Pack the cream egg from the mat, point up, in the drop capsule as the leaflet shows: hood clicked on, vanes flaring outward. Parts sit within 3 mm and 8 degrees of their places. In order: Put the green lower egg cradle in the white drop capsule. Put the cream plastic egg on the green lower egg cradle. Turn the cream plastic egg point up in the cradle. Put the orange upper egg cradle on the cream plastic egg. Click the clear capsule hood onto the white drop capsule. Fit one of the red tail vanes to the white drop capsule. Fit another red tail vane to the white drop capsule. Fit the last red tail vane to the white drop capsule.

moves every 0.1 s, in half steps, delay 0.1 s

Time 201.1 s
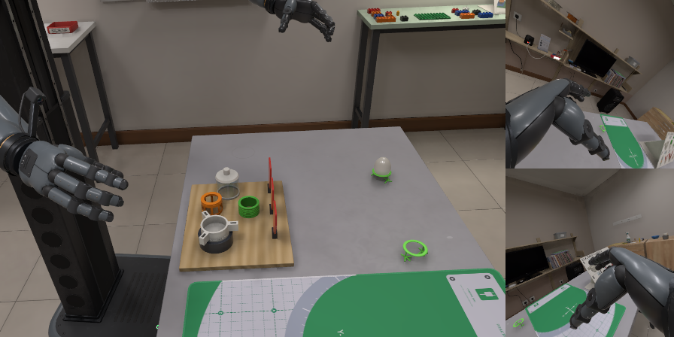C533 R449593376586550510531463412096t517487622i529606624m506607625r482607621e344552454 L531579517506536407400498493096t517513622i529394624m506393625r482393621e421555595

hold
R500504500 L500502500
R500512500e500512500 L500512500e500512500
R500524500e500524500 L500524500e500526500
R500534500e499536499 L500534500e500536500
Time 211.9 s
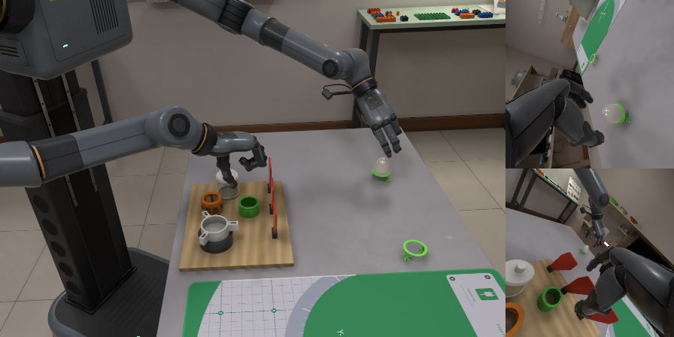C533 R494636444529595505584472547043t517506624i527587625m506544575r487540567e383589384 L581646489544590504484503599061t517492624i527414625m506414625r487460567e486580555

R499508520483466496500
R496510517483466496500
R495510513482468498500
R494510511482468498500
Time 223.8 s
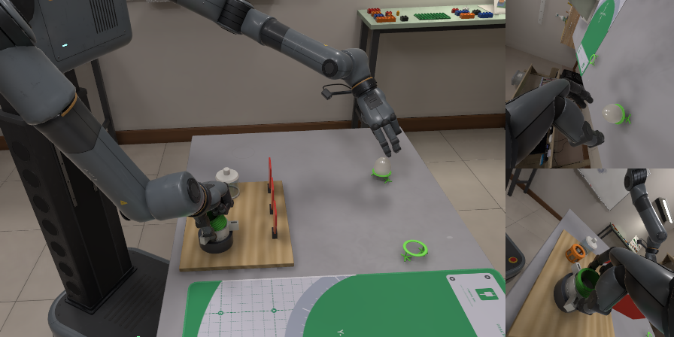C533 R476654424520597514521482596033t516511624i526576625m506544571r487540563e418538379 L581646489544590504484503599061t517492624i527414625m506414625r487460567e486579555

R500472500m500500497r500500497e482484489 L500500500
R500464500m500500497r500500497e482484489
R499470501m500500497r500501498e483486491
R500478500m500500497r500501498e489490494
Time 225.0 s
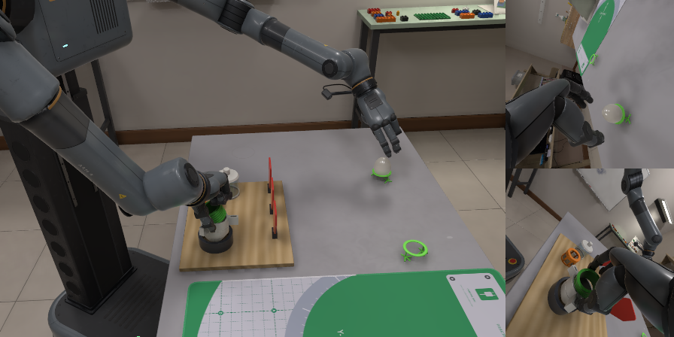C533 R476648424520597514521482596033t515511624i526576625m506545565r487542558e413536376 L581646489544590504484503599061t517492624i527414625m506414625r487460567e486579556

hold
R499504499506500500500
R497508497510500499500e490524493
R499510496514500498500e483536491
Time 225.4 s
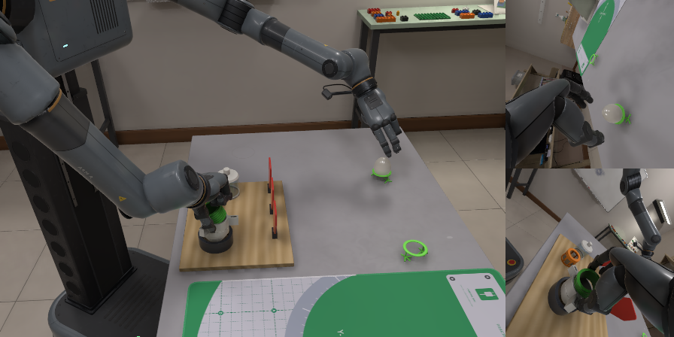C533 R476648424520597515521481596033t515511624i526576625m506545565r487542558e413537376 L581646489544590504484503599061t517492624i527414625m506414625r487460567e486579556

R497512494516500496500
R497514494517500498500
R499510496516500496500e489536497
R497510497511500498500t502508500e489534497
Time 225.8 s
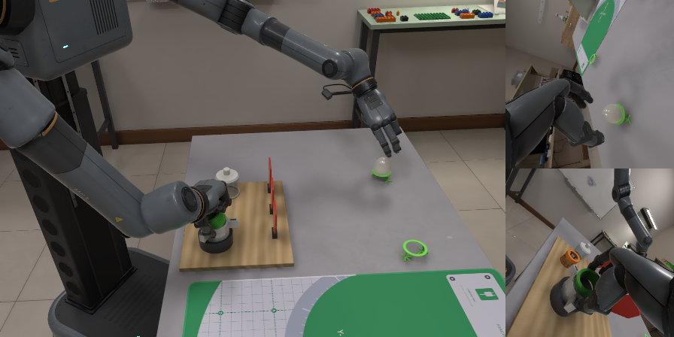C533 R475651423521594528520468593033t515511624i526576625m506545565r487542558e410544375 L581646489544590504484503599061t517492624i527414625m506414625r487460567e486579556

R499508496509500498500e490524498
Re497514500
Rt501506499i499494499
Rt500502500i500498500
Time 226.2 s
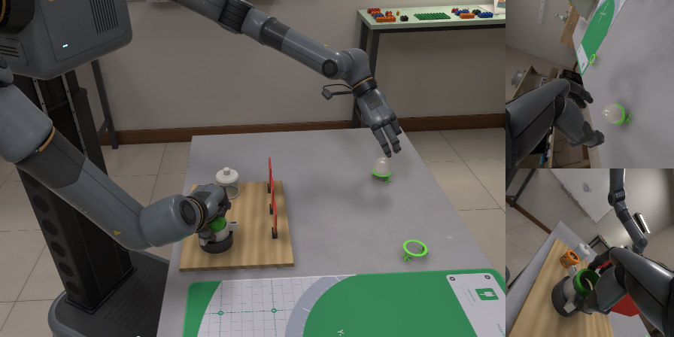C533 R475652423522592533519463591034t516511624i526576625m506545565r487542558e409549374 L581646488544590504484503599061t517492624i527414625m506414625r487460567e486579556

Rt500499500i500501500
Rt500499500i500502500
Rt500499500i500502500
Rt500498500i500503500
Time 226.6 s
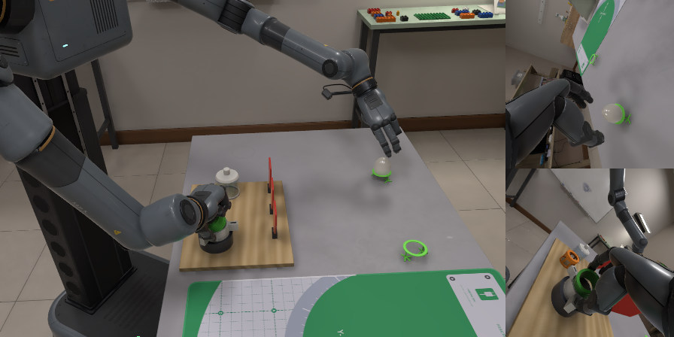C533 R475652423523592532519463591036t516509624i526578625m506545565r487542558e409549374 L581646489544590504484503599061t517492624i527414625m506414625r487460567e486579556

Rt500495500i501507500m500500502r500500501
Rt501494500i501509500m500499505r500499505
Rt501497500m500500506
Rt501500500i500503500m500500506r500499505
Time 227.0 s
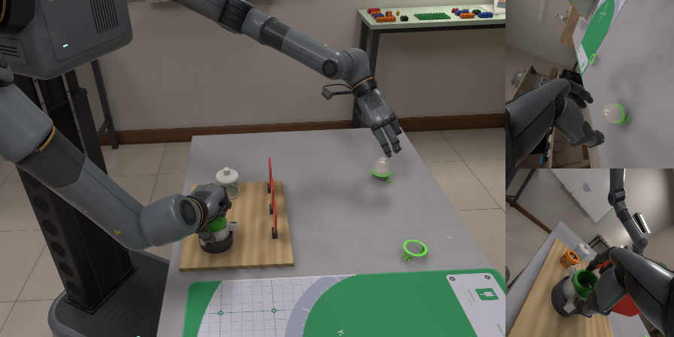C533 R475652423523592532519463591044t516504624i527585625m506544568r487541561e409549374 L581646489544590504484503599061t517492624i527414625m506414625r487460567e486579556

Rm500500505r500499504
hold
Rt500501500r500500502
Rm500500501
Rr500500501
hold
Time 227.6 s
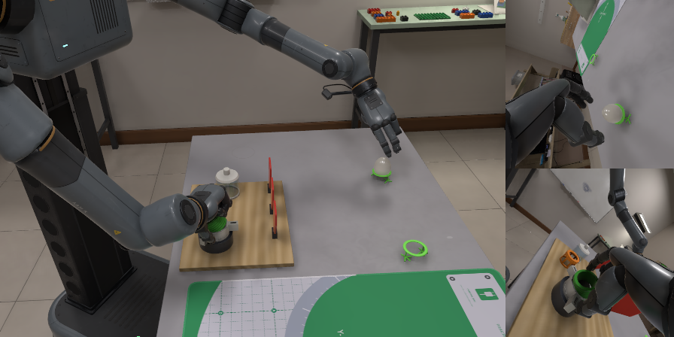C533 R475652423523592532519463591044t517505624i527587625m506544575r487540566e409549374 L581646489544590504484503599061t517492624i527414625m506414625r487460567e486579556

R499500501501500501500e478518493
Re464536490
Re459542491
Re459542494
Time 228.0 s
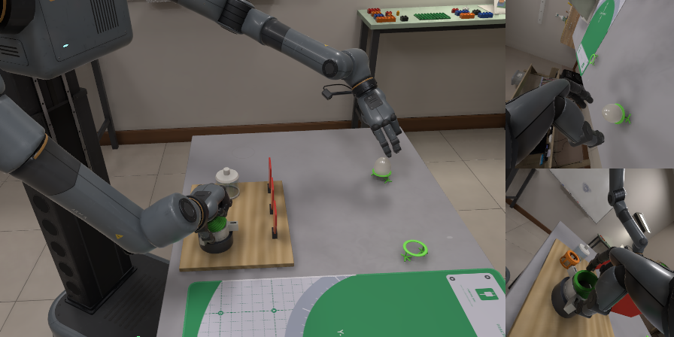C533 R475652423522592533520463591044t517505624i527587625m506544575r487540567e405553373 L581646489544590504484503599061t517492624i527414625m506414625r487460567e486579556

R499500499e462544497
R500500497e462542500
Re463546504
Re469546507
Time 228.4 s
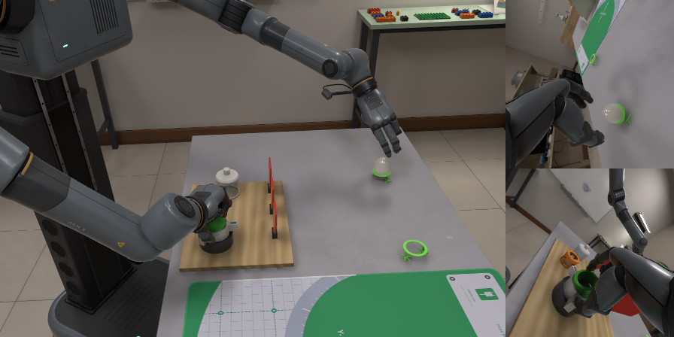C533 R475652423522592533520463591044t517505624i527587625m506544575r487540567e397562372 L581646489544590504484503599061t517492624i527414625m506414625r487460567e486579556

Re471546510
R499500499e470544512
Re470546514
Re471548519
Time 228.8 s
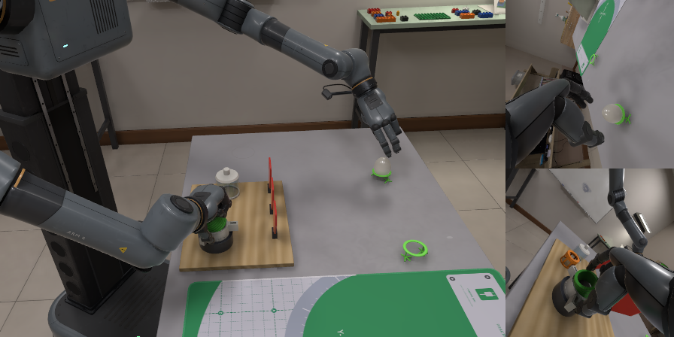C533 R475652423522592533520463591044t517505624i527587625m506544575r487540567e390572374 L581646489544590504484503599061t517492624i527414625m506414625r487460567e486579556

R499500501500500500500e475548523
Re475548526
Re479548530
R500500500e482550533
